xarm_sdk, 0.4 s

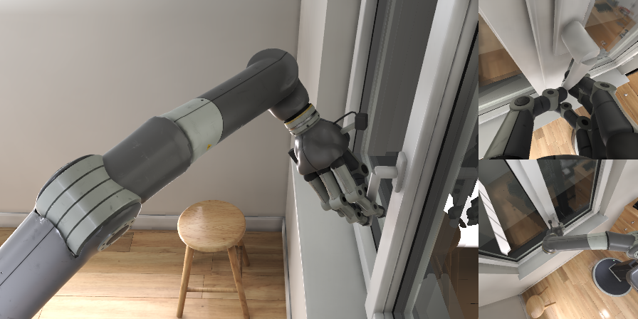R 377 -665 1377, -35 -61 -71, -89 45 5, 2, tips 0 5 166, 30 20 182, 0 29 181, -30 -7 171. Camera -310 -460 2012, 79 2 -62, 3 -100 0
arm.set_servo_cartesian([377.5, -665.4, 1377.2, 175.7, -44.6, -113.8])
arm.set_gripper_position(9)
arm.move_thumb(0.0, 4.6, 165.7)
arm.move_index(30.3, 20.3, 181.9)
arm.move_middle(0.0, 29.5, 181.3)
arm.move_ring(-30.3, -6.9, 171.4)

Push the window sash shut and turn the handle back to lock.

arm.set_servo_cartesian([404.0, -669.3, 1378.4, 180.1, -43.1, -114.4])
arm.set_gripper_position(0)
arm.move_thumb(0.0, 8.8, 163.0)
arm.move_index(30.3, -8.2, 169.8)
arm.move_middle(0.0, -3.8, 170.3)
arm.move_ring(-30.3, -6.4, 171.4)
